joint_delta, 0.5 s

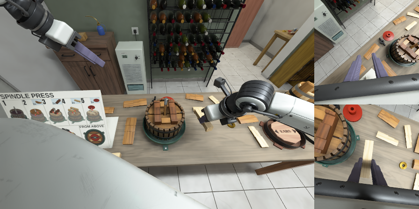R joints 80 31 -88 109 -114 77 42, 481 -49 144, 30 18 -94, 61 -79 4, 27. L joints 90 98 -62 122 -85 83 18, 412 422 351, 53 -7 -84, -14 -99 0, 35. Torso joints 391. Base. Camera 140 33 576, 58 27 -76, 43 -91 0

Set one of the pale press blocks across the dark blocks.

R555441549309674517143473
